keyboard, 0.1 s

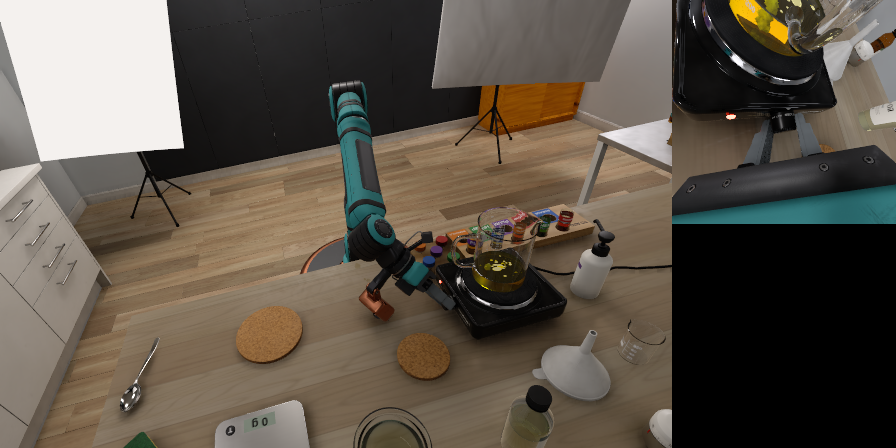R 174 654 558, 68 65 -33, 18 -59 -79, 31. Base. Camera 1603, -7 59 81, 99 12 0

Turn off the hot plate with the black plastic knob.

> x31
